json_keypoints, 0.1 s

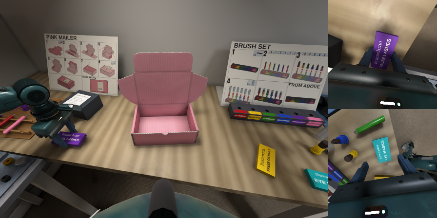R 260 -495 880, -1 0 -100, -95 31 1, 83. L 412 356 806, 0 0 -100, -99 10 0, 50. Base. Head 0 42. Camera 113 0 1219, 74 0 -67, -1 -100 0
{"right": {"points": [260.6, -494.9, 999.6, 308.6, -510.6, 879.3, 210.7, -479.0, 880.1]}, "left": {"points": [412.1, 355.2, 925.8, 377.5, 359.1, 805.8, 447.0, 352.0, 805.9]}, "base": [0.0, 0.0, 0.000], "head": [-0.006, 0.733]}

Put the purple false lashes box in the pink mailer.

{"right": {"points": [260.3, -495.1, 999.6, 308.4, -510.8, 879.2, 210.5, -479.1, 880.0]}, "left": {"points": [411.9, 355.1, 968.8, 381.9, 358.7, 848.8, 442.6, 352.4, 848.9]}}
